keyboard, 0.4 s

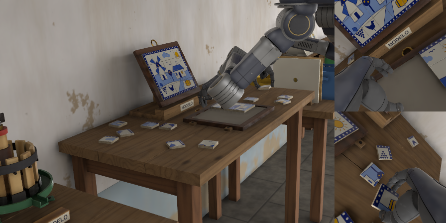R 446 455 1971, 17 98 -9, -85 19 50, 49, tips 15 14 124, 24 78 125, 6 78 125, -10 43 56, -22 42 51. L 169 462 1688, 0 100 1, 85 1 -53, 68, tips 15 -5 124, 24 -89 126, 7 -88 126, -10 -40 66, -21 -39 60. Base. Camera 522, -1 27 96, 100 5 0

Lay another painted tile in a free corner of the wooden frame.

R> a12 r1 s47 k1 q36 l2 x15 L> a106 s55 q2
